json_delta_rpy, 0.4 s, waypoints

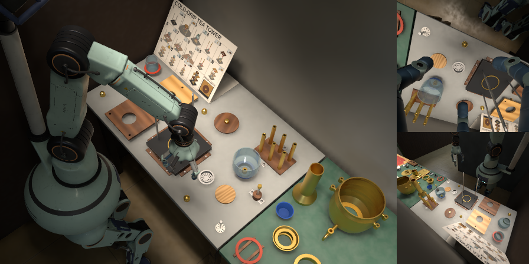R 255 -233 1037, 0 0 -100, 0 100 0, 92, tips 0 -54 147, 47 27 146, -47 27 146. Base. Camera -106 -824 2256, 32 46 -83, 82 -57 1

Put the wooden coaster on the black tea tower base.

{"arm": {"position": {"x": 0.3, "y": -0.1, "z": -0.2}, "rotation": {"roll": 0.1, "pitch": -0.1, "yaw": 0.0}, "thumb": {"thumb_x": 0.0, "thumb_y": 0.1, "thumb_z": -0.3}, "index": {"index_x": 0.4, "index_y": 0.1, "index_z": 0.0}, "middle": {"middle_x": -0.4, "middle_y": 0.1, "middle_z": 0.0}}, "base": {"forward": -16.8, "left": -36.0, "turn_left": 9.7}}
